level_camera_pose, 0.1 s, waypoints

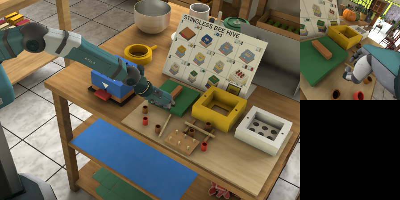R 89 988 1090, 9 94 33, 95 1 -30, 9, tips 18 30 107, 18 64 108, 7 43 74. Base. Camera 1053, 2 66 75, 100 -4 0
R522747523509594533595501470009t500500500i500500500m500500500 B500500500

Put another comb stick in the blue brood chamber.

R525753511511594532594500467009
